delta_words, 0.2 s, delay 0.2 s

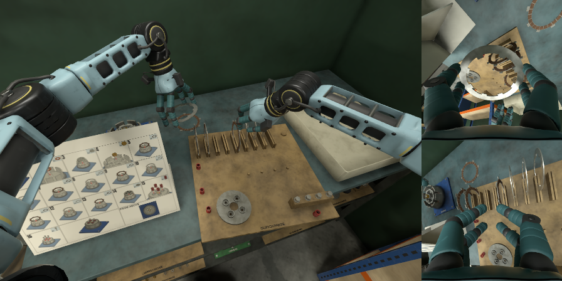R 111 440 445, -35 84 42, 92 38 2, 15, tips 19 -15 131, 19 16 131, -19 16 131, -19 -16 131. L -97 420 476, 25 95 -17, 40 6 91, 100, tips 19 58 132, 19 -58 131, -19 -58 132, -19 58 132. Base. Head 10 50. Camera 643, 0 76 65, 100 0 0

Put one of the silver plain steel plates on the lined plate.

R left 9 down 38 away 25 ccw 9 tipright 23m500500500 L left 107 down 19 away 22 tipaway 3 ccw 7 tipleft 7 close 15t500490502i500518503m500516503r500483502 B500500500
